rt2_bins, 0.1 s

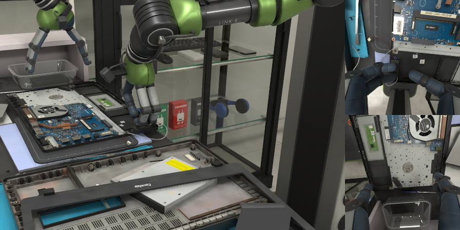R 630 -261 98, 0 0 -100, 100 0 0, 126, tips 0 -75 146, 12 74 147, -12 74 147. L 548 22 27, 0 0 -100, 0 -100 0, 24, tips 0 21 129, 12 -20 132, -12 -20 132. Camera 932 789 378, -49 -79 -37, -86 51 3

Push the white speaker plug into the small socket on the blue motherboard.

0 128 128 128 128 128 128 0 128 128 128 128 128 128 128 128 128 127 128 129 128 128 128 208 128 128 128 128 128 128 128 128 128
